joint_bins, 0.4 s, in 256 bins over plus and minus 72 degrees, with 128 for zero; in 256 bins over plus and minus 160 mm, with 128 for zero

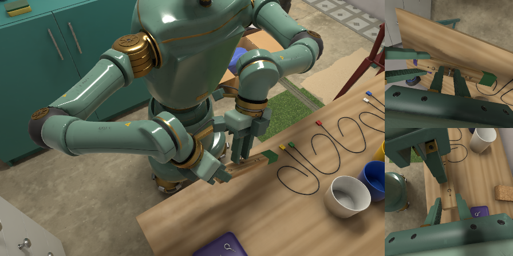R joints 116 68 -77 108 -94 89 101, 554 -255 122, 25 51 -82, 96 0 29, 31. L joints 114 -13 -70 71 108 -108 -63, 548 -188 123, 28 -31 -91, 3 95 -32, 22. Torso joints 146. Camera 763 -489 699, -48 36 -80, 59 81 0

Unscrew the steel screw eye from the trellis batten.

128 128 128 128 128 128 128 50 128 128 128 128 128 128 125 3 128
